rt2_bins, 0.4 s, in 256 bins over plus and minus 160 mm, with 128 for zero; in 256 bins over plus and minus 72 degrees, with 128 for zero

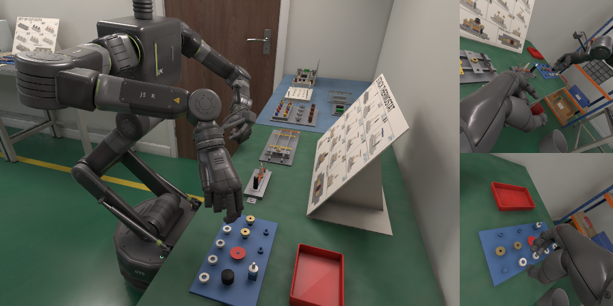R 483 -503 73, 0 0 -100, 63 -77 0, 25, tips 15 27 124, 24 67 126, 6 67 125, -10 40 66, -21 39 60. L 367 -153 70, -42 -88 -21, -90 43 0, 19, tips 15 -23 125, 15 -71 125, 6 -44 74, -10 -40 66, -21 -39 60. Base. Camera 628 -962 491, -25 83 -50, 95 30 1

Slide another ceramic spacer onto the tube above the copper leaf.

0 128 127 126 128 128 128 188 128 128 128 128 128 128 128 128 128 128 128 128 128 128 128 128 128 128 128 128 128 203 128 128 128 128 128 128 128 128 128 128 128 128 128 128 128 128 128 128
